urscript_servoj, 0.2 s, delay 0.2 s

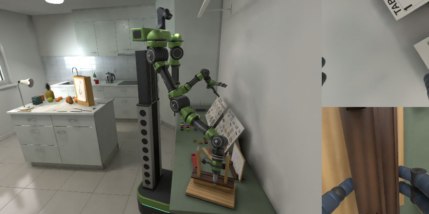R joints 30 31 40 -27 -61 -107, 543 -506 888, 0 24 -97, 4 97 24, 53, tips 0 -35 145, 12 35 147, -12 35 146. L joints 25 -8 138 0 -103 -51, 493 334 1213, 85 -16 -51, -38 48 -79, 126, tips 0 75 145, 12 -74 147, -12 -74 147. Torso joints 829. Base. Camera 583 -1400 1618, -36 88 -32, 93 37 -3
servoj([0.5263, 0.5408, 0.6995, -0.4651, -1.0722, -1.8698]) # right
rq_move(148) # right
set_thumb([0.000, -0.035, 0.145]) # right
set_index([0.012, 0.035, 0.147]) # right
set_middle([-0.012, 0.035, 0.146]) # right
servoj([0.4316, -0.1418, 2.4001, -0.0017, -1.7933, -0.8884]) # left
rq_move(0) # left
set_thumb([0.000, 0.075, 0.145]) # left
set_index([0.012, -0.074, 0.147]) # left
set_middle([-0.012, -0.074, 0.147]) # left
set_torso([0.829])
set_base([0.000, 0.000, 0.0000])

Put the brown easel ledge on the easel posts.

servoj([0.5274, 0.5420, 0.6955, -0.4618, -1.0710, -1.8716]) # right
rq_move(113) # right
set_thumb([0.000, -0.045, 0.145]) # right
set_index([0.012, 0.044, 0.147]) # right
set_middle([-0.012, 0.044, 0.146]) # right
